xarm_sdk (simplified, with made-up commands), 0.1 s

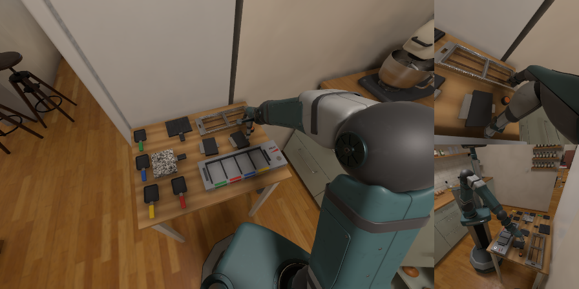R 486 371 104, -5 8 -100, 85 52 0, 96, tips 15 -12 123, 21 106 124, 4 106 125. Base. Head 33 56. Camera 0 212 698, 47 30 -83, 54 -84 0
arm.set_servo_cartesian([485.8, 370.8, 104.4, -179.8, -5.7, 121.4])
arm.set_gripper_position(850)
arm.move_thumb(15.0, -12.1, 123.1)
arm.move_index(21.2, 105.7, 124.2)
arm.move_middle(4.1, 106.4, 125.3)
base.move(0.0, 0.0, 0.0)
head.move(32.9, 56.1)

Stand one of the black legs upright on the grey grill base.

arm.set_servo_cartesian([441.6, 418.6, 94.2, -179.8, -5.7, 127.9])
arm.move_thumb(15.0, -12.0, 123.1)
arm.move_index(21.2, 105.6, 124.3)
arm.move_middle(4.0, 106.3, 125.3)
